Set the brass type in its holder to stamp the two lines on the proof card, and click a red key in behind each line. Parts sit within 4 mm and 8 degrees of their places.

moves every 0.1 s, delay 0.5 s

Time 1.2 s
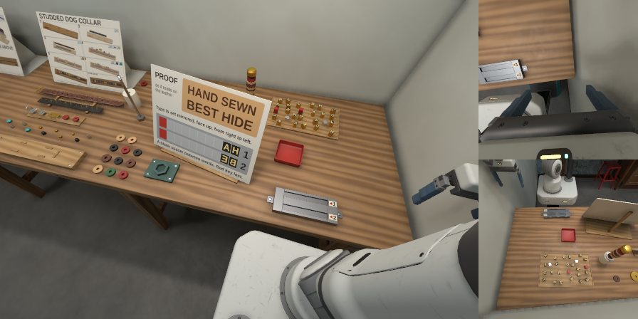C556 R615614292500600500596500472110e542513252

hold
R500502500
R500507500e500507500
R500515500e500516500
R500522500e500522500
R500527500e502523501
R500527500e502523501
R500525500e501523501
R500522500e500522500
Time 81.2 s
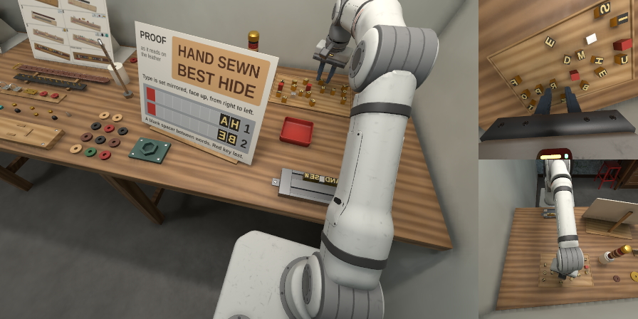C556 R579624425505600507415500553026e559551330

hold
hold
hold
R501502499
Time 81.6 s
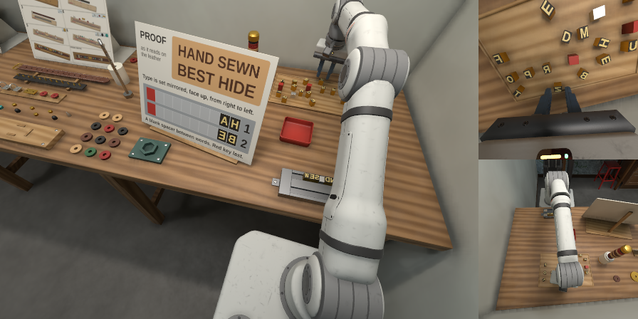C556 R582627433505600509410500544026e561561337

R501505498
R500510498
R500512499
R500512500
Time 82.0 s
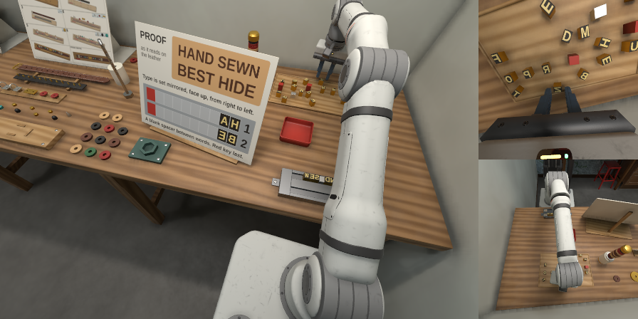C556 R582628434505599509410500544026e561561337

R500508500
hold
hold
hold
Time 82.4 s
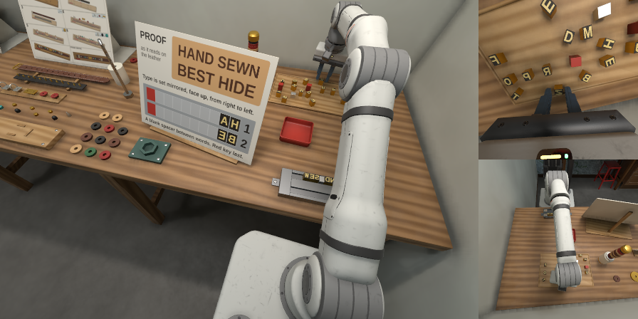C556 R582630433505599509410500544026e561560337

R500500500500500500484
hold
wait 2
R500498500
R500491500500500500493
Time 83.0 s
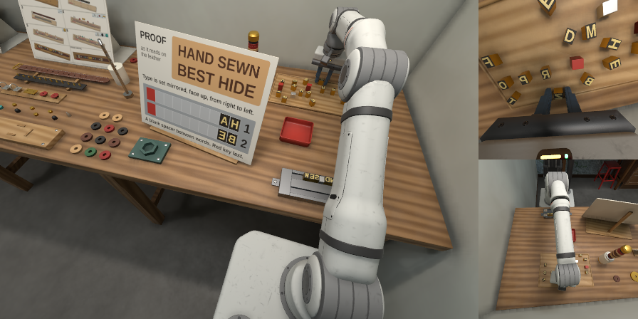C556 R582633433505599509410500544026e561561337

R500483500
R500472499
R499467497500501500500
R497473492500503500500
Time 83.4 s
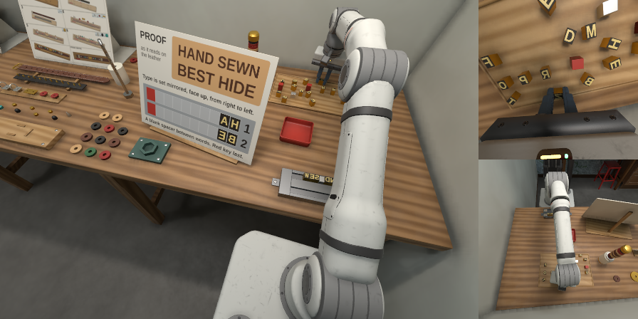C556 R582633433505599509410500544017e561561337

R494486484500506500500
R489496470500510500500
R484498456500515500500
R479498443500519500500
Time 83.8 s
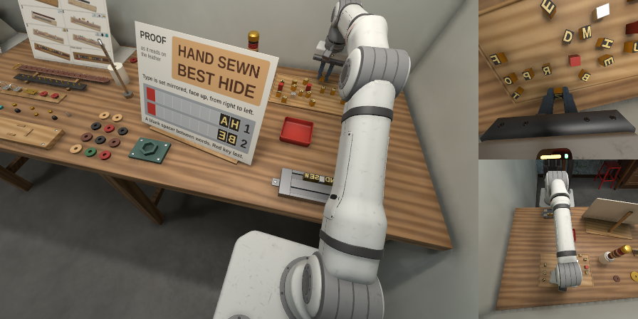C556 R582627433505599509410500544017e561560337

R476499436499522500500
R474500431499524500500
R474500430499524500500
R474499430499524500500
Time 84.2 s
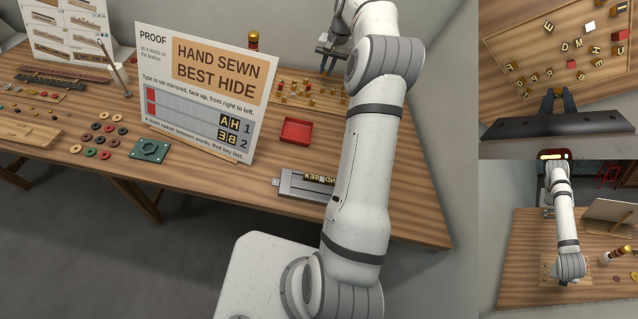C556 R579621427505599509414500551017e559551330

R474500431499524500500
R474500430499524500500
R474500430499524501500
R474499430499524501500
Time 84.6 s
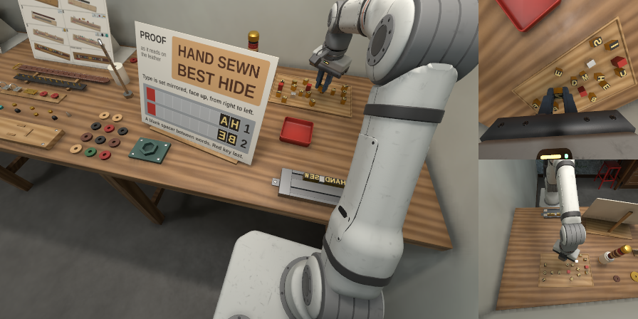C556 R570620402508599508433500574017e552531310

R474500431499524500500
R474500431499524500500
R474500433499524501500
R477499440499521501500
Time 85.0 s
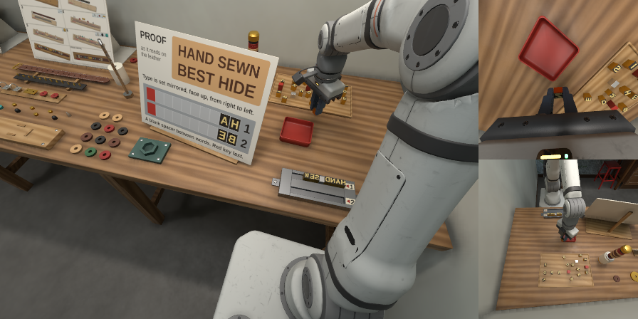C556 R560620374510599505461500592017e547519288

R481500450499517500500
R486502466499512500500
R491505479499508501500
R496510491499504501500
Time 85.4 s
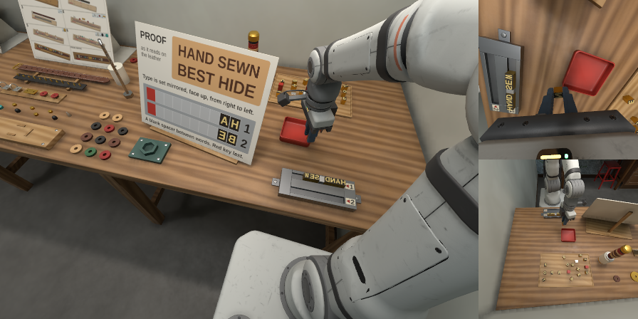C556 R549620346511599502494499600017e544513265

R499514497
R500512501
R500508501
R500504500
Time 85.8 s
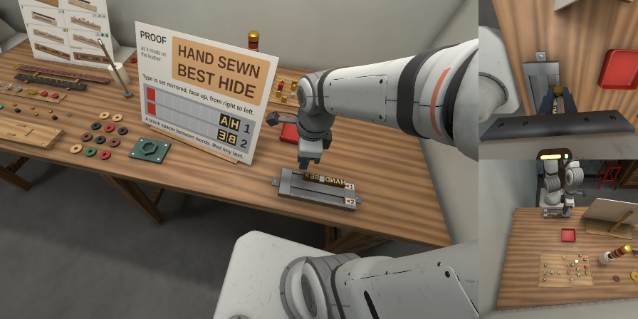C556 R541621325511599499519499598017e545513247

hold
hold
hold
R501502500
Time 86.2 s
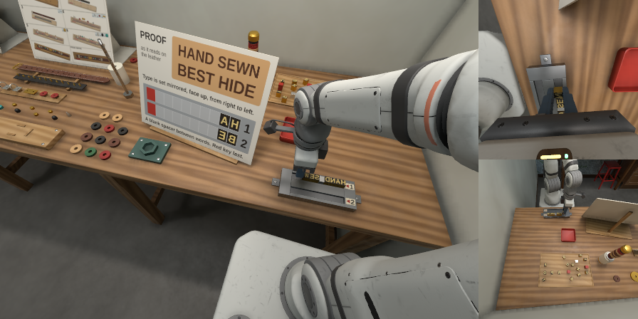C556 R540625322510599498522500597017e545513248

R501504500
R501506500
R501506500
R501506500
R502506500
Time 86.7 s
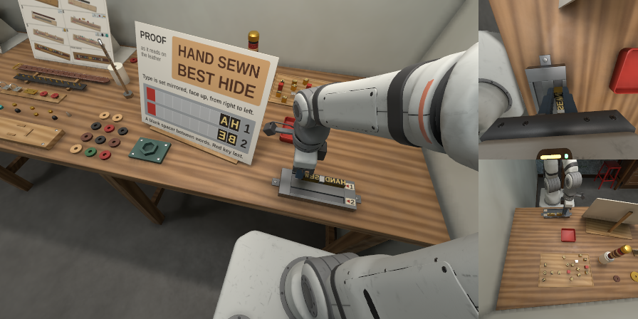C556 R540626323510599498522500597017e545513249

R502504499
R502502499
R502502499
hold
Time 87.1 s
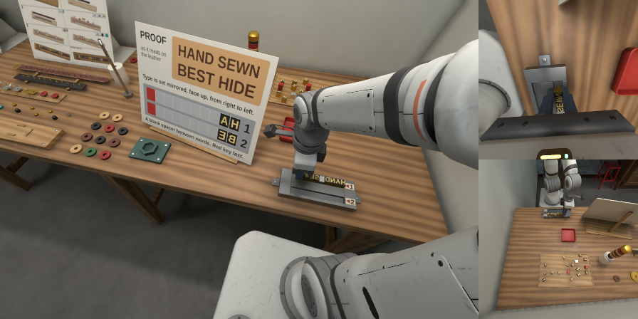C556 R541628322510599498522500597017e545513251

hold
R500500500
hold
hold
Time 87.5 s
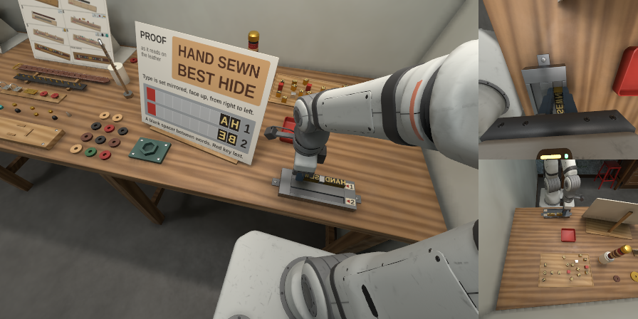C556 R541630322510599498522500597017e544513252

hold
R500500500500500500510
R500500500500500500509
hold
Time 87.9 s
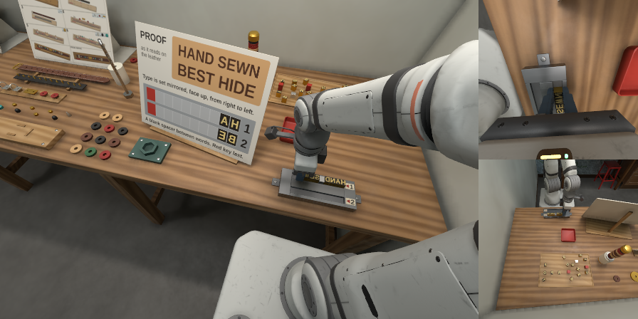C556 R541630322510599498522500597017e544513251

hold
R500499500
R501496499
R501491500
R501485502
R502483509500502500500
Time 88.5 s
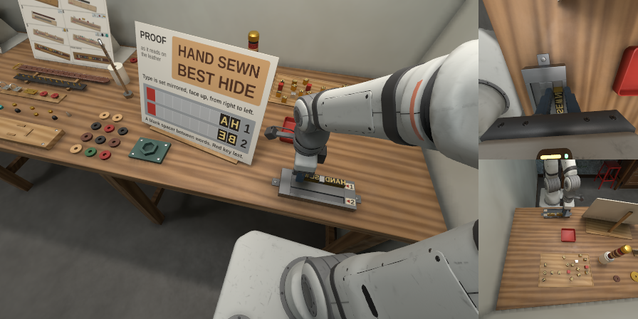C556 R541630322510599498522500597026e544513252

R505488520500504500500
R508495535500507501500
R512499552500510501500
R515499563500512502500
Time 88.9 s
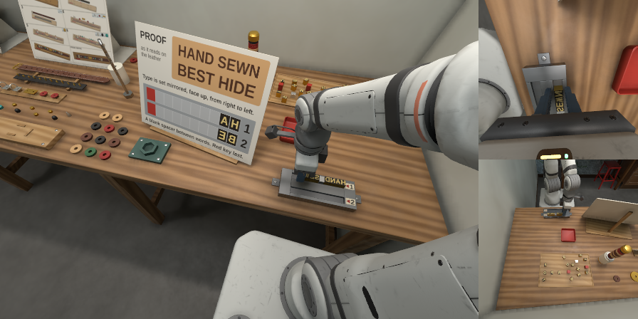C556 R542628322510599498522500597026e545513250

R516500570501513502500
R517500572501513502500
R517500574502514501500
R517500574502514501500
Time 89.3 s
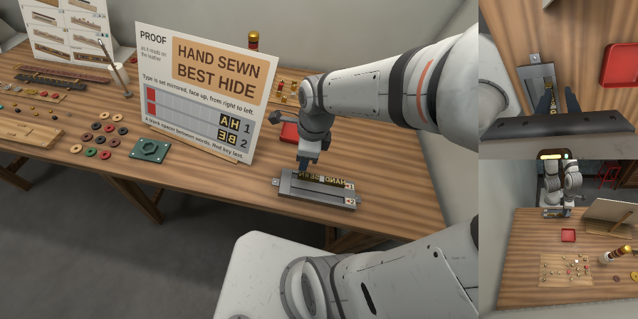C556 R543623330509600497527500596026e544513255

R517500574502514501500
R517500574502514502500
R517500574502514501500
R516499574502514501500
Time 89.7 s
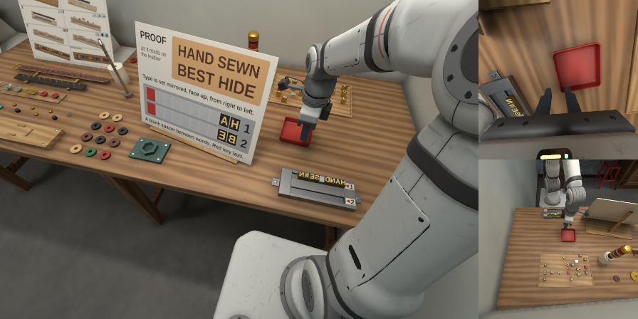C556 R550623357506600496544501590026e545516280

R516499574502514501500
R516500571502513501500
R515502564502511501500
R511505552502509501500
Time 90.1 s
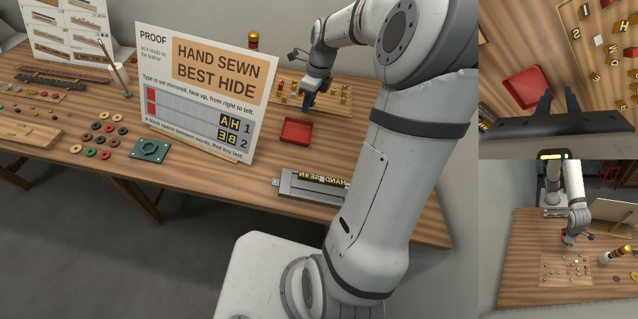C556 R557623387503600497561501579026e548527304

R508509535502507501500
R504510520502504500500
R501506509
R500503504
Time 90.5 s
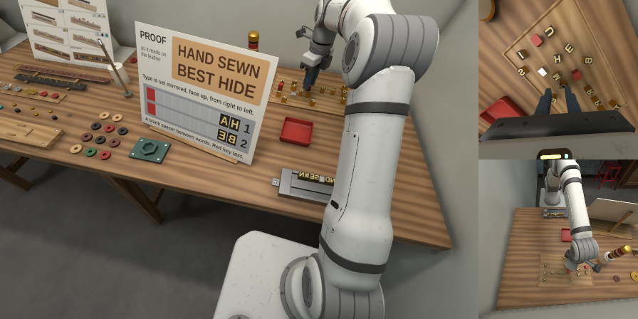C556 R563623416501600498575501566026e552546327

R500501501
hold
hold
R500502500500501500500
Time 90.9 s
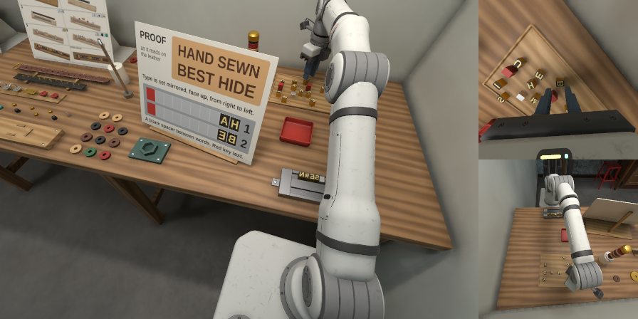C556 R567627432500600499581501558026e555565340

R500505500
R500511500
R500514500
R500513500
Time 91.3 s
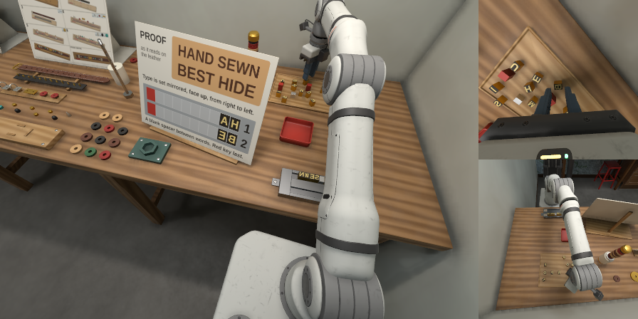C556 R567628433500600500581500558026e555566341

R500508500
R499503500
hold
hold
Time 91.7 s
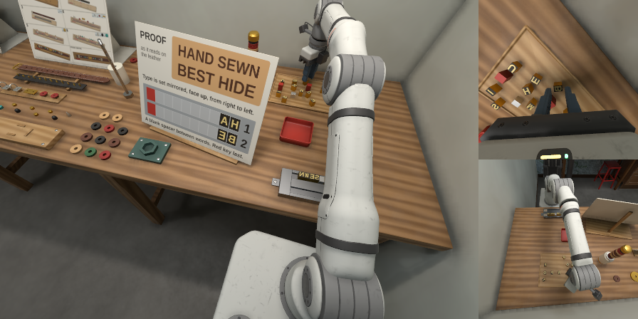C556 R567631433500600500582500558026e555566341

hold
R501499500500500500484
hold
hold
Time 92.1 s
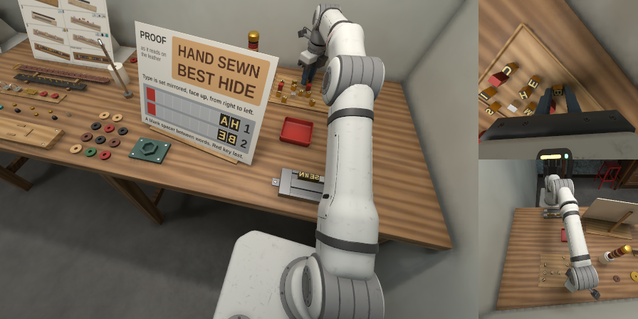C556 R567634433500600500582500558026e555567341

hold
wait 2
R499499500500500500493
R499492500
R500483499
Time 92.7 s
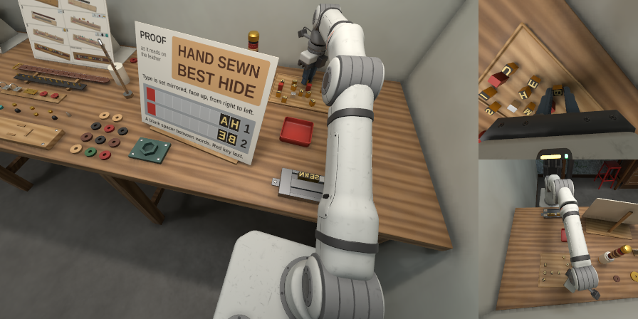C556 R567634433500600500582500558018e555567341

R500471499
R500466498500501500500
R500474493500504500500
R500487485500508500500
R501495471500516500500
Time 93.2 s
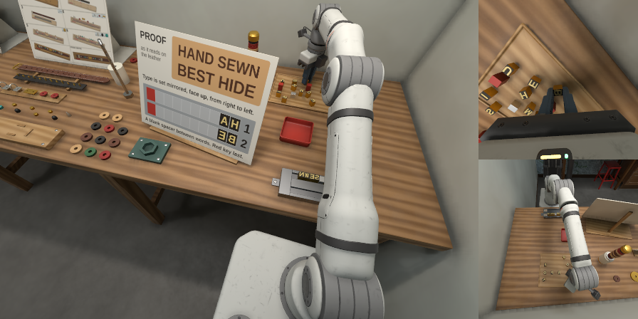C556 R567633434500600500582500558017e555567341

R500498458500524500500
R500498444500532500500
R500499436500537500500
R500499431499540501500
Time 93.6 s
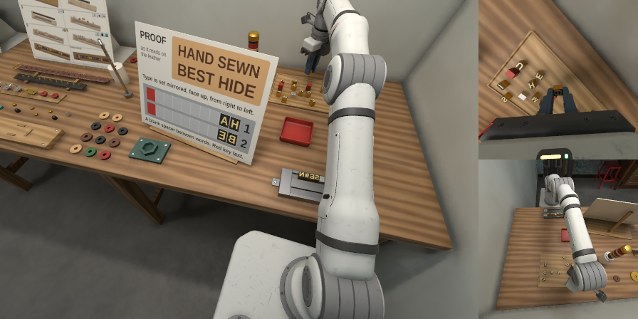C556 R567621433500600500583500556017e555564340

R501500429499541501500
R501500429499541500500
R500500429499541500500
R500500429499541500500
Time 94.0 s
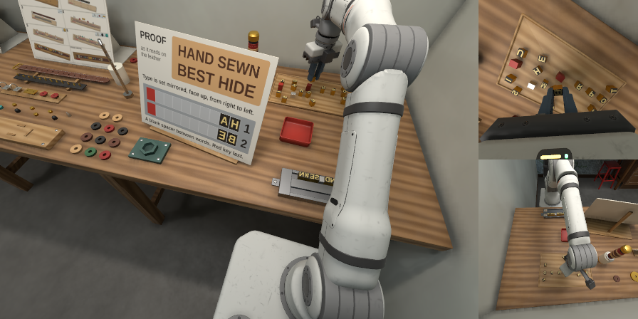C556 R567620417500600500596500527017e554545326

R501500429499541501500
R501500429499541501500
R500500429499541500500
R500500429499542500500
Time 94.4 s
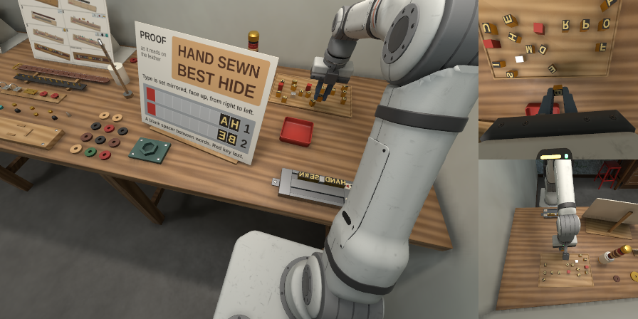C556 R568620389500600501596500471017e553526303

R500500430499541500500
R501500433499539500500
R501499439499536500500
R501499450499529500500
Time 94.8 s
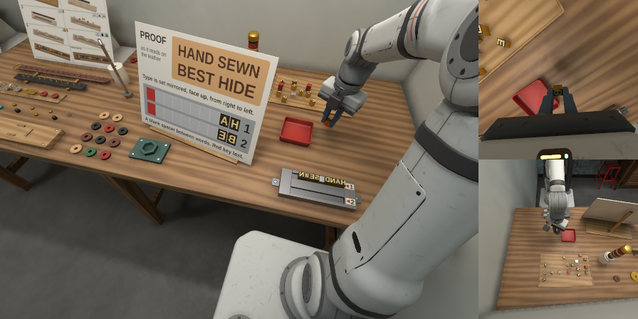C556 R568620360500600501564501423017e550516280

R500499463499522500500
R500500478499513500500
R501500490499506501500
R501500497499502501500
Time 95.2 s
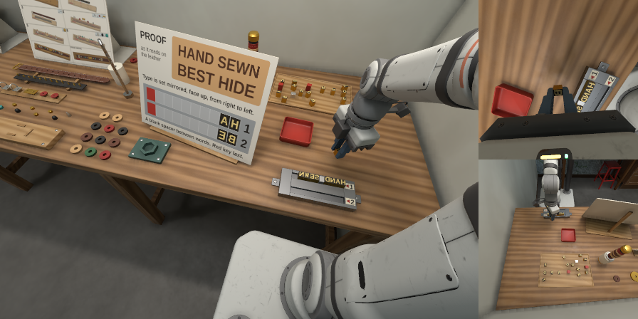C556 R568620332500600501512501401017e545513255

hold
R500499500
hold
hold
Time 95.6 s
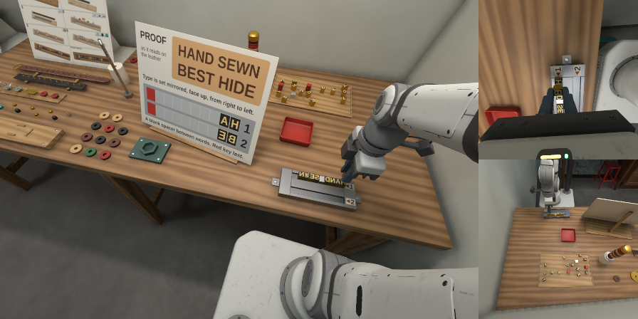C556 R568620316500600501481501402017e540514240

hold
B497500500
B487500500
B477500500
B474500500
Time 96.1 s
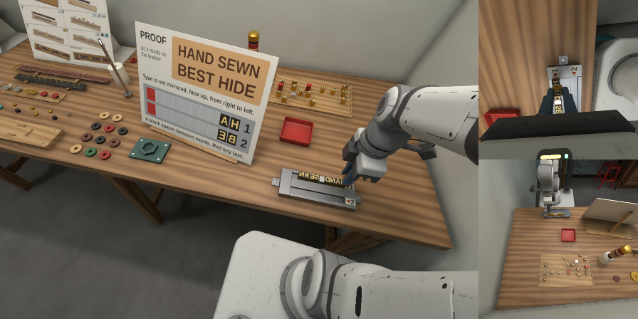C556 R568620315500600500478500403017e539514240

B480500500
hold
hold
hold
hold
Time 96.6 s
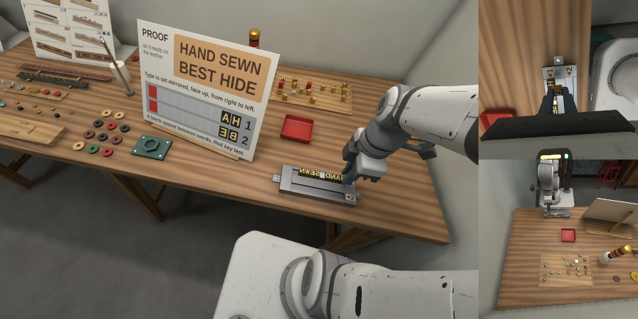C556 R568620315500600500478500403017e539514240

hold
R500500500
hold
hold
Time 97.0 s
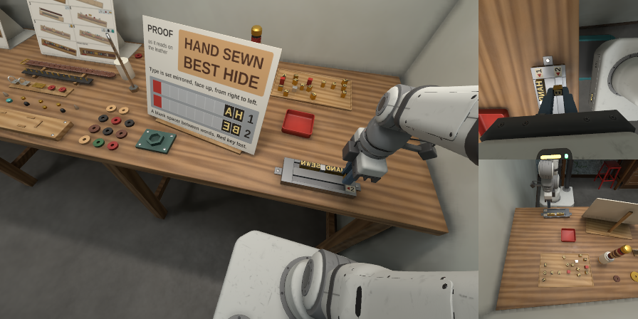C556 R568620315500600500478500403017e539514240

hold
R500502500
R500506499
R500511499
R500514500
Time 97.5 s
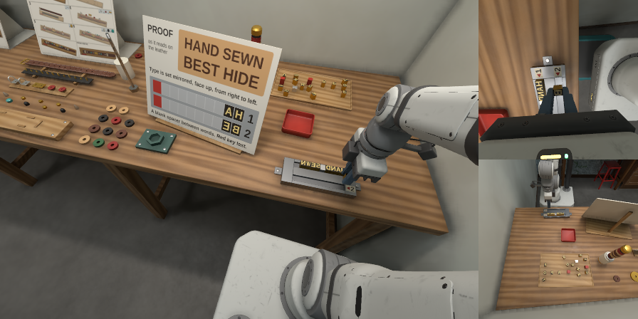C556 R568620315500600500478500403017e539514240

R500512500
R500509500
R501507500
R501506500
R501506500
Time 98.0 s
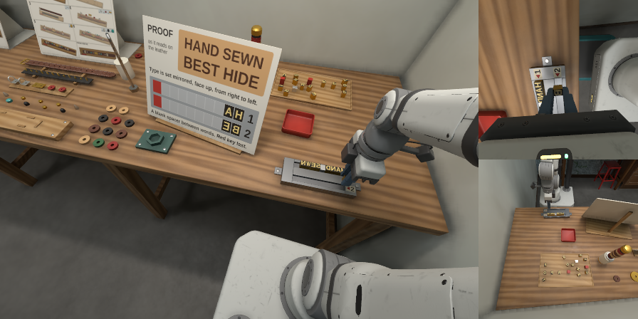C556 R568623315500600500478500403017e540514241

R500506499500500499500
R501507500
R501506500
R503504500
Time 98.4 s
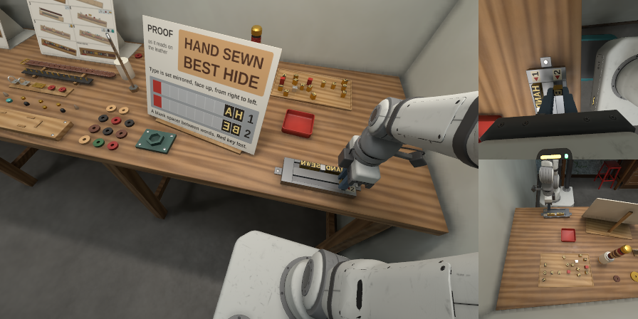C556 R568627315500600500478500403017e541513244

R504502499
hold
hold
R501500500500500500500
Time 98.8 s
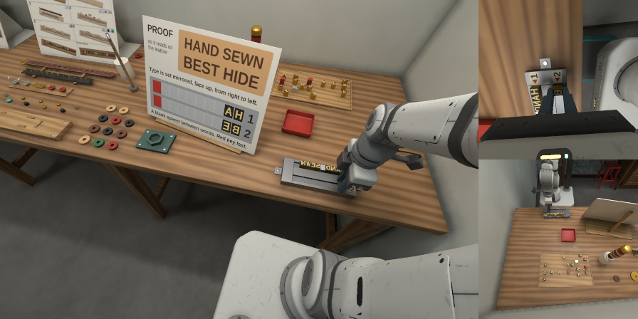C556 R568630314500600500478500402017e542513246

hold
hold
hold
R500500500500500500500
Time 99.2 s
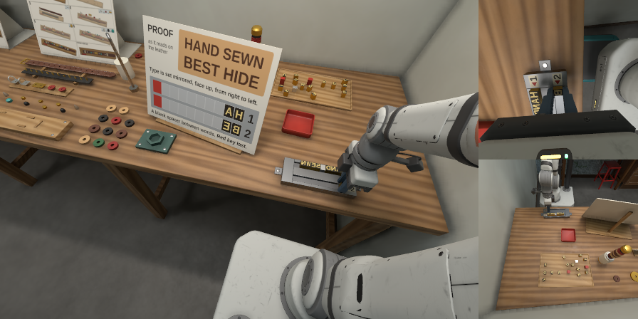C556 R569631314500600500478500403017e542513247

hold
hold
hold
R500500500500500500510
R500500500500500500509
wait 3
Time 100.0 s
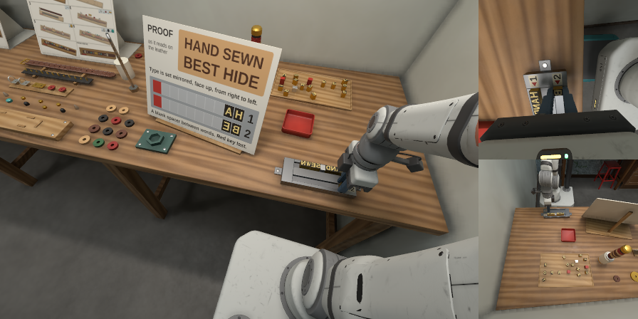C556 R569631314499600500477500403017e542513247

R501497500
R501493500
R501487500500499499500
R500482502
R499484508500497499500
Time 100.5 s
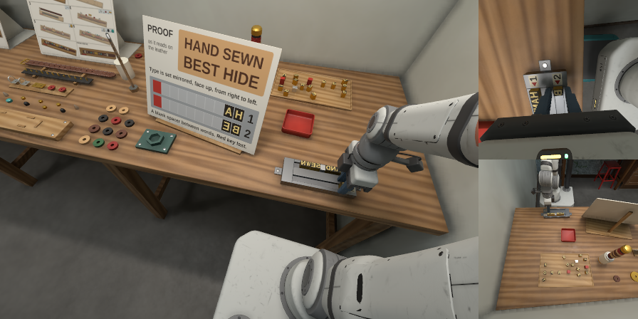C556 R569631314499600500477500403026e542513247

R499490517500493499500
R498496531499488499500
R497499545499483498500
R496500557500478498500
